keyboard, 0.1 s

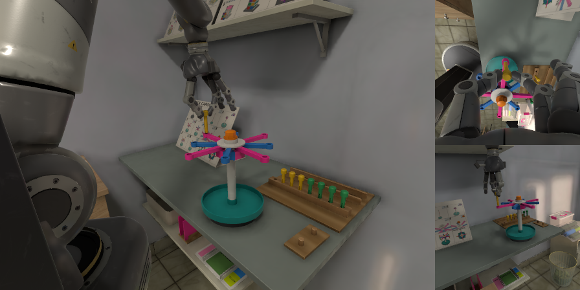R -46 133 739, 5 100 4, 78 -6 62, 14, tips 0 -21 175, 30 94 176, 0 16 177, -30 96 176. Base. Camera 444, -1 33 94, 100 4 0

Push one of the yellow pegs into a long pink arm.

> f6 x14
